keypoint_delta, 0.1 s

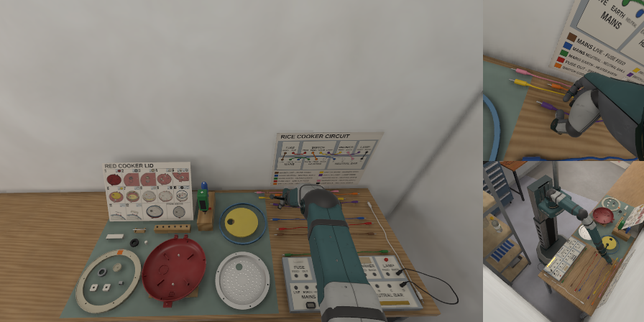R 205 940 728, -23 97 9, 37 0 93, 13, tips 18 27 106, 17 66 108, 7 44 74. Base. Camera 977, 0 66 75, 100 0 0

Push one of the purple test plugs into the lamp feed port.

R485507510518503494509503488t500500500m500500499 B500500500
